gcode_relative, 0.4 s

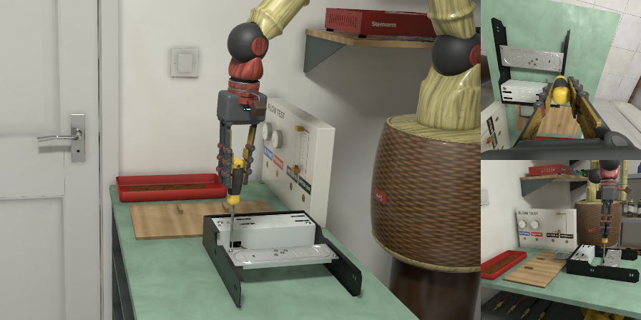R 643 159 235, 4 -3 -100, 98 17 3, 31. Camera 976 1344 620, -27 -92 -27, -96 26 5

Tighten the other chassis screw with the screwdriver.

G91 G1 X-0.3 Y0.2 Z-10.7 A0.1 B0.2 C12.0 S21.5
